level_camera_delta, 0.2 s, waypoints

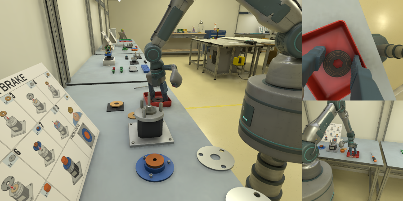R 67 353 873, 25 96 16, 84 -13 -53, 62. Base. Camera 376, 0 38 92, 100 0 0

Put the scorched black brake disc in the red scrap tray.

R500502500500500500497 B500500500
